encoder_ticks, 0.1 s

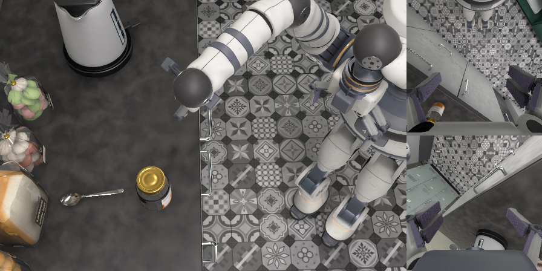R joints 169 6 4 65 -27 -113 -94, 368 -318 113, -43 -32 -84, 90 -4 -44, 120. L joints 170 -2 81 57 -30 -113 67, 279 -32 204, 0 0 -100, 0 100 0, 120. Torso joints 403. Camera 779 98 1024, -32 -33 -89, -69 72 -2
3969,2111,2094,2783,1745,766,973,120,3977,2025,2966,2700,1706,767,2809,120,403

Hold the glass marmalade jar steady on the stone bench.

3971,2165,2268,2794,1611,784,949,120,3977,2024,2966,2700,1706,767,2809,120,404
